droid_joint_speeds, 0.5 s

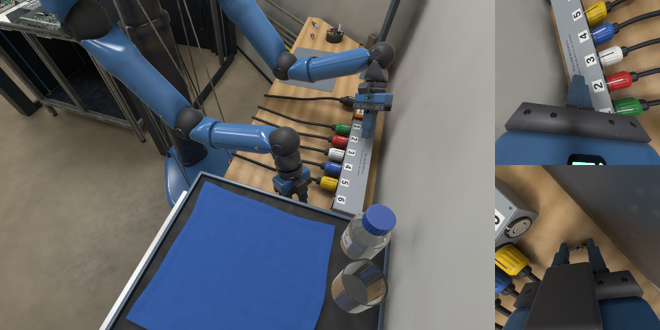R joints -19 39 72 -9 -92 26, 690 -38 19, 34 -5 -94, -14 -99 0, 37. L joints 17 38 81 36 -99 80, 695 263 98, 40 -49 -77, -89 -2 -45, 0. Torso joints 550. Base. Camera 887 -351 716, -47 35 -81, 66 75 -6

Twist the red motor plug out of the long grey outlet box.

[-0.01, -0.01, 0.10, 0.00, -0.09, -0.01, 0.45, 0.00, 0.00, 0.00, 0.00, 0.00, 0.00, 0.99, 0.000, 0.000, 0.000, 0.000]
